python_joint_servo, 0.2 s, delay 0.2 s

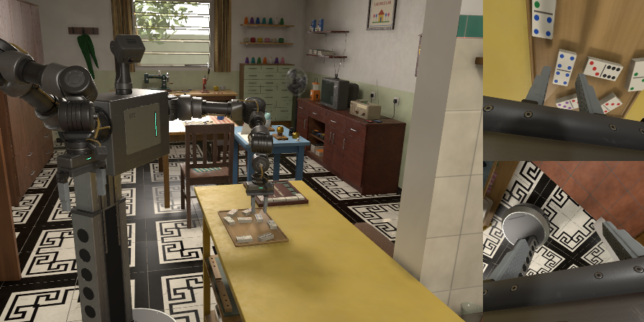R joints -2 128 -1 115 -68 32 122, 353 -541 344, 0 0 -100, 0 -100 0, 110. L joints 90 31 -115 97 -66 -3 -83, 519 246 49, 0 0 -100, -85 -52 0, 38. Torso joints 808. Base. Camera 1114 -1291 734, -39 88 -28, 91 41 2
right.servo_j([-0.037, 2.235, -0.020, 2.013, -1.195, 0.564, 2.128])
right.gripper.move(0.110)
left.servo_j([1.577, 0.537, -2.002, 1.691, -1.146, -0.046, -1.447])
left.gripper.move(0.038)
torso.move(0.808)
base.move(0.000, 0.000, 0.000)

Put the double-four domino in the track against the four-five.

right.servo_j([-0.036, 2.234, -0.021, 2.012, -1.195, 0.564, 2.126])
left.servo_j([1.532, 0.524, -2.013, 1.650, -1.115, -0.071, -1.473])
